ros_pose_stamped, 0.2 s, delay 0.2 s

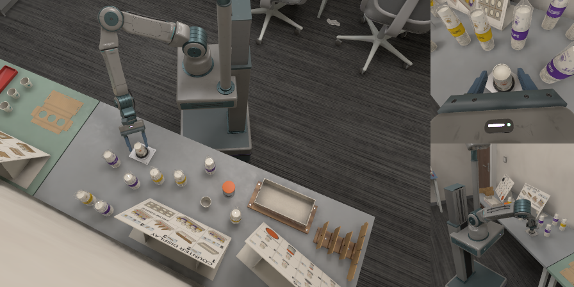R 354 428 78, -19 75 -63, 97 24 -1, 67. Base. Camera -50 1038 1443, 2 -41 -91, -100 3 -4
pose: {position: {x: 0.3540, y: 0.4281, z: 0.0781}, orientation: {x: -0.560, y: -0.710, z: -0.261, w: 0.338}}
gripper: {position: 0.0670}
base: {forward: 0.0000, left: 0.0000, turn_left: 0.000}

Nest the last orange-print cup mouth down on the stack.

pose: {position: {x: 0.3535, y: 0.4280, z: 0.0943}, orientation: {x: -0.560, y: -0.710, z: -0.262, w: 0.337}}
base: {forward: 0.0001, left: 0.0000, turn_left: 0.000}
